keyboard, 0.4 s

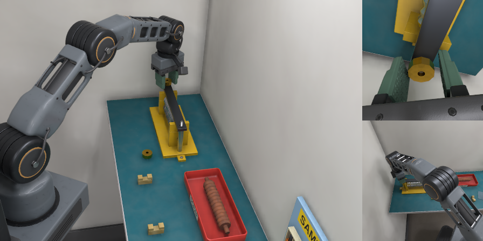R -1 772 1244, 0 100 0, -77 0 -64, 42. Camera 898, 4 60 80, 100 -6 0

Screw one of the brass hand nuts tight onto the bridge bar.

> r1 q50
